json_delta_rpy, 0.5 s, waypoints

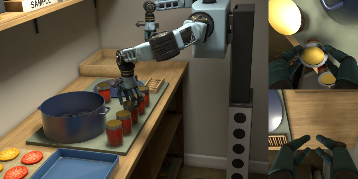R 449 -395 208, 0 0 -100, -1 -100 0, 13, tips 19 -14 131, 19 14 131, -19 14 131, -19 -14 131. L 361 307 118, -1 -1 -100, 84 -55 -1, 51, tips 21 33 130, 19 -34 131, -19 -36 131, -19 35 131. Base. Camera -148 1719 777, 30 -88 -37, -95 -30 -6

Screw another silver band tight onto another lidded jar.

{"right": {"position": {"x": 0.3, "y": 0.4, "z": 0.0}, "thumb": {"thumb_x": 0.0, "thumb_y": 0.4, "thumb_z": 0.1}, "middle": {"middle_x": 0.0, "middle_y": -0.7, "middle_z": 0.0}, "ring": {"ring_x": 0.0, "ring_y": 0.3, "ring_z": -0.1}}, "left": {"position": {"x": -1.5, "y": 0.4, "z": 6.7}, "rotation": {"roll": 0.0, "pitch": 0.1, "yaw": 32.7}, "grip": 0.55, "thumb": {"thumb_x": 0.0, "thumb_y": 5.2, "thumb_z": 0.2}, "index": {"index_x": 0.0, "index_y": -5.7, "index_z": 0.1}, "middle": {"middle_x": 0.0, "middle_y": -5.6, "middle_z": 0.0}, "ring": {"ring_x": 0.0, "ring_y": 5.0, "ring_z": 0.1}}, "base": {"forward": 0.0, "left": 0.2, "turn_left": 0.0}}
